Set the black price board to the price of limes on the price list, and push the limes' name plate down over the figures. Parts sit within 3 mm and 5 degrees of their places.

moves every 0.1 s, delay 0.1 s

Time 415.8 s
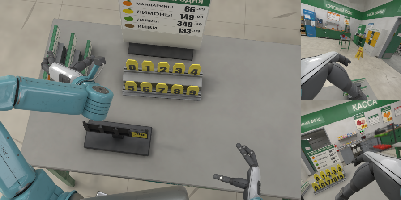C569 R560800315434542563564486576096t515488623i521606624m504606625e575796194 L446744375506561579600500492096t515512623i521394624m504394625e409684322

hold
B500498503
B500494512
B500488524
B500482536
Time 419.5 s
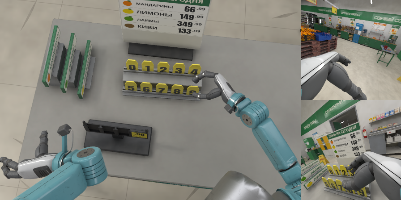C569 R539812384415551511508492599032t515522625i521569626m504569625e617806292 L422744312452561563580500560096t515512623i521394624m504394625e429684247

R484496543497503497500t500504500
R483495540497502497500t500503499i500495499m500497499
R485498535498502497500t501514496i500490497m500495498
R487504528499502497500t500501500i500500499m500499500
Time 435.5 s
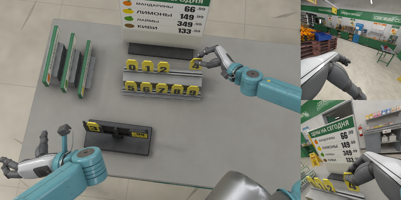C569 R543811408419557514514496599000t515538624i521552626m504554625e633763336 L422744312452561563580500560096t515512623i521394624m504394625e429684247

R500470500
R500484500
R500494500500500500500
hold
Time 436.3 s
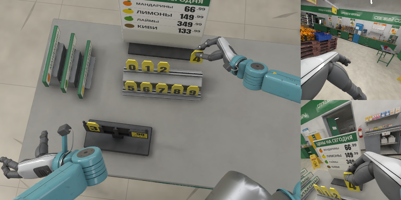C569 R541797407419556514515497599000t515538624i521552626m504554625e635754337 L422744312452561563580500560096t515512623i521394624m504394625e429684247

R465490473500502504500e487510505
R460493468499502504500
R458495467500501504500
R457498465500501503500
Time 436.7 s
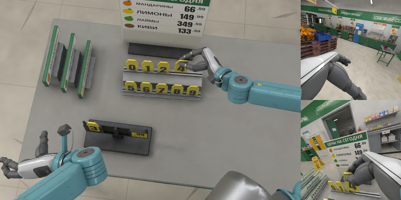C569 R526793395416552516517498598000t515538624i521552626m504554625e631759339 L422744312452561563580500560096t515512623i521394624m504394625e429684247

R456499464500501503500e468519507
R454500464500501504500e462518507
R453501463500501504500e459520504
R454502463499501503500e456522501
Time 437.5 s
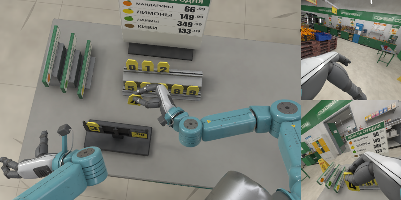C569 R488793364412544519521500598000t515538624i521552626m504554625e599776341 L422744312452561563580500561096t515512623i521394624m504394625e429684247

R462505468500502504500e458523479
R467511472500502503500e464524476
R473517477500501503500e472518478
R481519485
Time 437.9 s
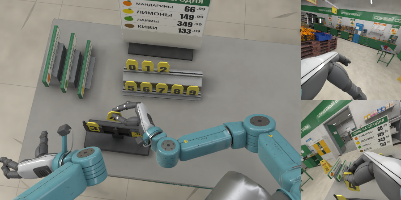C569 R473796352410539521523502597000t515538624i521552626m504554625e581784333 L422744312452561563580500560096t515512623i521394624m504394625e429684247

R489518491500500502500
R495512496
hold
hold
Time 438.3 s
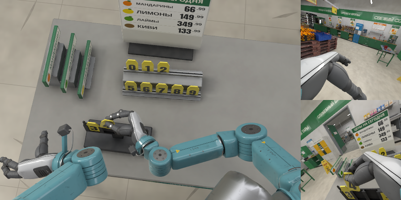C569 R468802348410537521523502597000t515538624i521552626m504554625e576788327 L422744312452561563580500560096t515512623i521394624m504394625e429684247

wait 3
R500502501500501500500
R500504503
R500505503500501500500
R500504503500501500500
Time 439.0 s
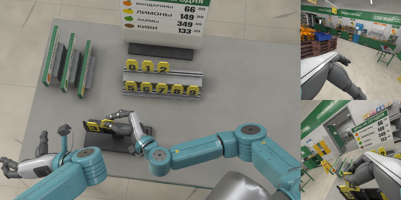C569 R468802348410537522524502597000t515538624i521552626m504554625e576789327 L422744312452561563580500560096t515512623i521394624m504394625e429684247

R500504502
R500504501
R500504501
R500503502
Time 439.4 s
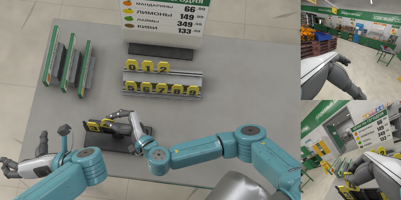C569 R468804350410537522525502597000t515538624i521552626m504554625e576789326 L422744312452561563580500560096t515512623i521394624m504394625e429684247

R501501503
R502500503
R503499502500500499500
R502500501500500498500
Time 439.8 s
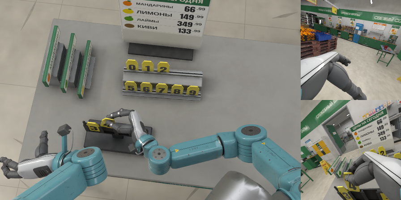C569 R469805351410537522525502597000t515538624i521552626m504554625e576789326 L422744312452561563580500560096t515512623i521394624m504394625e429684247

R499500501499500495500
R495501501499500492500e490492505
R494501501499500492500
R494502500499500493500
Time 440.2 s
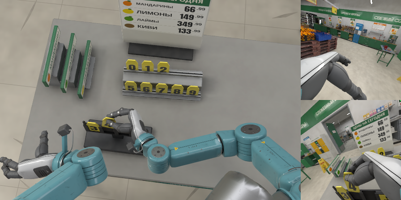C569 R468806351413544522525501597000t515538624i521552626m504554625e575788328 L422744312452561563580500560096t515512623i521394624m504394625e429684247

R495502500499500493500
R495503500499500494500
R495503500499500495500
R497504500499500496500t501510497m500499500
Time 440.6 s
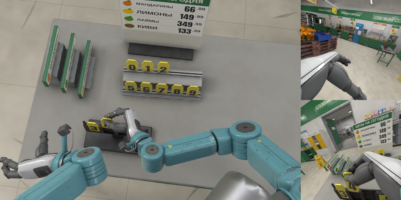C569 R466807351417552521525500597000t515538624i521552626m504554625e571785328 L422744312452561563580500560096t515512623i521394624m504394625e429684247

R498505499499499497500
R499505499
R500505500
R500506500
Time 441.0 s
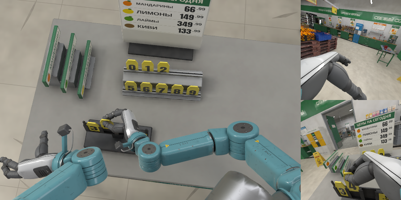C569 R465809351420556520524500597000t515538624i521552626m504554625e569785328 L422744312452561563580500560096t515512623i521394624m504394625e429684247

R500506500
R500506500
R500506500
R500506500
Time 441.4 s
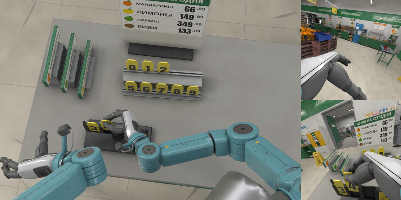C569 R465811351420556520524500597000t515538624i521552626m504554625e569786327 L422744312452561563580500560096t515512623i521394624m504394625e429684247

R500506500
R500506500e500500500
R500506500e500499501
R500506500
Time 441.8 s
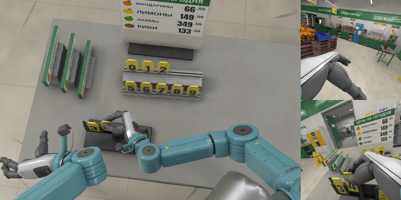C569 R465814351420556520524500597000t515538624i521552626m504554625e569787326 L422744312452561563580500560096t515512623i521394624m504394625e429684247

R500506500
R500506500
R500506500
R500506500
